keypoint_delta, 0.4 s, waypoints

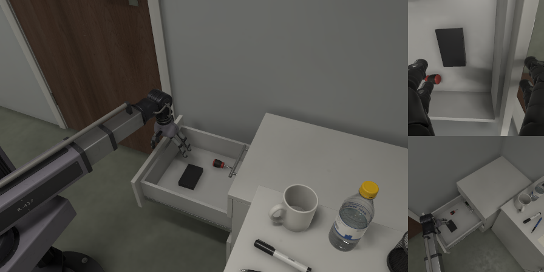R -176 1004 920, 6 100 -2, -91 6 41, 126, tips 18 -74 146, 18 74 146, -18 74 146, -18 -75 146. Camera 1485, -3 71 70, 100 4 0

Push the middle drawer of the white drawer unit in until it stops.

R419500537493504502493495502t500480488i500518488m500518488r500482488
